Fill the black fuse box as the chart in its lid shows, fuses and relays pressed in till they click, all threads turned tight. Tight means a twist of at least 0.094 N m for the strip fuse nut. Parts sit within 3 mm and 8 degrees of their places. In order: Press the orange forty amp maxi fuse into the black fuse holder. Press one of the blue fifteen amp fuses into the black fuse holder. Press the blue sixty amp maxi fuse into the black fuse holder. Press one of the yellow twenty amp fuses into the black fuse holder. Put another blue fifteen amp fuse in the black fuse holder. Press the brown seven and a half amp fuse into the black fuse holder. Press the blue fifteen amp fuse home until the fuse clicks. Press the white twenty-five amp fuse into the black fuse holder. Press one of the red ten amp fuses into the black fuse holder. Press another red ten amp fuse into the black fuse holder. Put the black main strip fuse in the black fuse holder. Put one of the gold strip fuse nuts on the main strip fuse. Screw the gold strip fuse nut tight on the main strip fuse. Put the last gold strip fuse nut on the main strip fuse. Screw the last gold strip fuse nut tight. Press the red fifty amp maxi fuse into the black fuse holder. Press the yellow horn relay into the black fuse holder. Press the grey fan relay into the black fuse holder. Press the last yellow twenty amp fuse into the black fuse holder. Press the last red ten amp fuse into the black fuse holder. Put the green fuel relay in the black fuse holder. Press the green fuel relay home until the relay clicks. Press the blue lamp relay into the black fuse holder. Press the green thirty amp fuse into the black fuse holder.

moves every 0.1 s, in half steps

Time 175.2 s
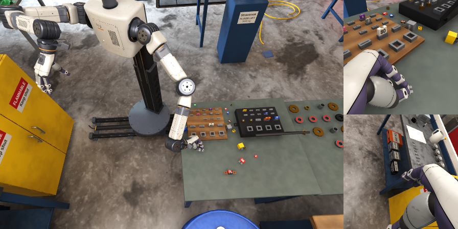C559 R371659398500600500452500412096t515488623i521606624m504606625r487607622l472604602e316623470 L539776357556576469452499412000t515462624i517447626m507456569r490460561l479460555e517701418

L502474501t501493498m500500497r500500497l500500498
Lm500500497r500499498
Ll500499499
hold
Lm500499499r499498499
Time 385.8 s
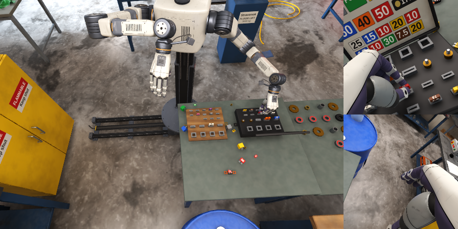C559 R493659389500600500477500403096t515488623i521606624m504606625r487607622l472604602e421623444 L639763411474596495496504600000t516461624i517445625m507455563r490457555l478458550e622717513

L506514499503512500500
L504518498503510500500
L502520501
L500514503
L500510503502500501500t500488496i501512496
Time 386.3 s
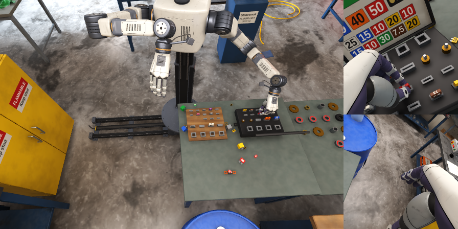C559 R492659389500600500477500403096t515488623i521606624m504606625r487607622l472604602e421623444 L640766411474597497501503600000t517460624i517445625m507455563r490457555l478458550e624716511

hold
hold
L502504501
L502498501501500498500
L502490501
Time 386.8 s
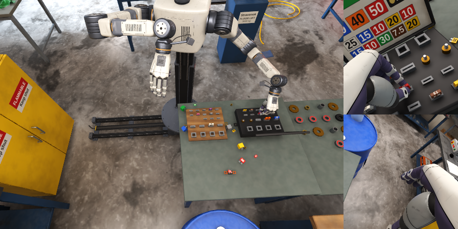C559 R493659389500600500477500403096t515488623i521606624m504606625r487607622l472604602e421623444 L640765411474597498502502600000t516460624i516445626m507455563r490457555l478458550e624716511

L500486500
L500490500
hold
L500498500
hold
hold
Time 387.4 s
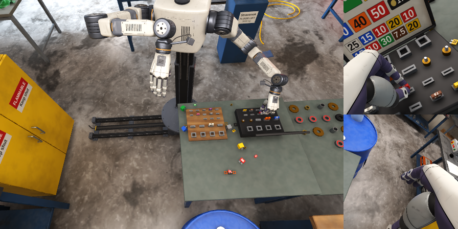C559 R493659389500600500477500403096t515488623i521606624m504606625r487607622l472604602e421623444 L640763411474597498501502600000t516460624i516445626m507455563r490457555l478458550e625715511

L498508499500502500500
L497516497500504500500
L497518497502504501500
L499516502
L500514503t500489496i503513495
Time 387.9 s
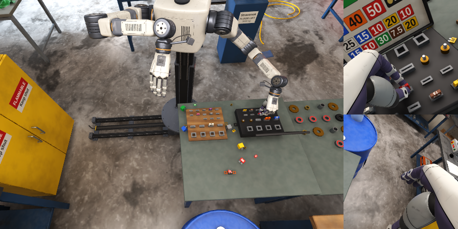C559 R492659389500600500477500403096t515488623i521606624m504606625r487607622l472604602e421623444 L640766410474597499504502600000t516460624i516445626m507455563r490457555l478458550e625716510

hold
hold
hold
L500504500
L500496500500500500500
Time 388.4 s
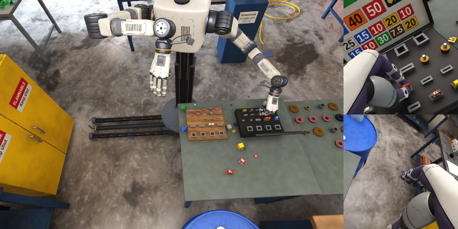C559 R493659389500600500477500403096t515488623i521606624m504606625r487607622l472604602e421623444 L640766410474597499504502600000t517460624i518445626m507455563r490457555l478458550e625716510

L500490500
L500486500
L499488502
hold
hold
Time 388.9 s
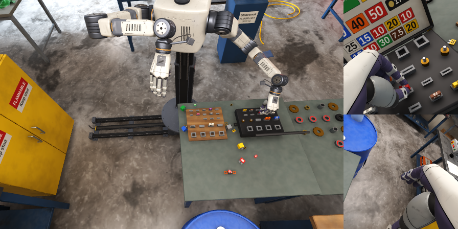C559 R493659389500600500477500403096t515488623i521606624m504606625r487607622l472604602e421623444 L640763410474597499504502600000t515460624i518445626m507455563r490457555l478458550e625715510

hold
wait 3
L501502498
hold
Lt502489496
hold
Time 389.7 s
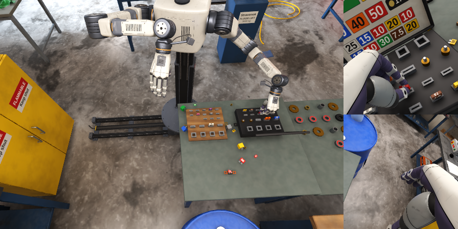C559 R493659389500600500477500403096t515488623i521606624m504606625r487607622l472604602e421623444 L640764410474597499504502600000t515460624i518445626m507455563r490457555l478458550e625715510

hold
L500508500503502500500
L498516499508504499500
L497520500t503489496
L499518502
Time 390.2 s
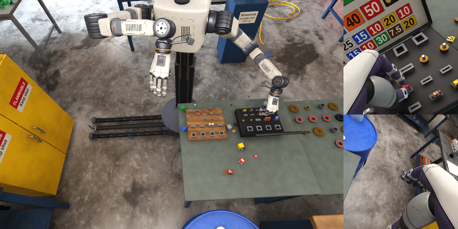C559 R493659389500600500477500403096t515488623i521606624m504606625r487607622l472604602e421623444 L640765410474597502505499600000t516460624i518446626m507455563r490457555l478458550e626715508

L499518504
L502516504
hold
hold
L502506501
